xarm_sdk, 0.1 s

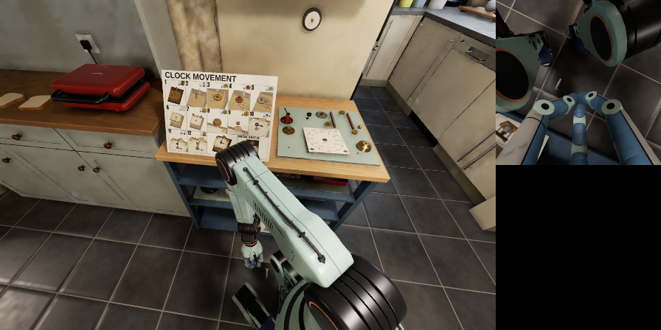R 218 -8 371, -34 15 -93, 75 64 -17, 0, tips 0 -6 147, 7 2 147, -3 4 146. Base. Camera 59 160 1335, 51 -42 -75, -64 -77 0
arm.set_servo_cartesian([218.3, -8.4, 370.9, -169.8, -19.4, 127.1])
arm.set_gripper_position(0)
arm.move_thumb(0.0, -6.1, 147.2)
arm.move_index(7.0, 2.1, 147.4)
arm.move_middle(-3.5, 4.2, 146.2)
base.move(0.0, 0.0, 0.0)

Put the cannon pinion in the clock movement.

arm.set_servo_cartesian([233.1, -22.2, 314.2, -168.9, -11.1, 122.8])
arm.set_gripper_position(83)
arm.move_thumb(0.0, 10.3, 137.6)
arm.move_index(-13.9, -7.9, 132.6)
arm.move_middle(14.1, -8.1, 133.3)
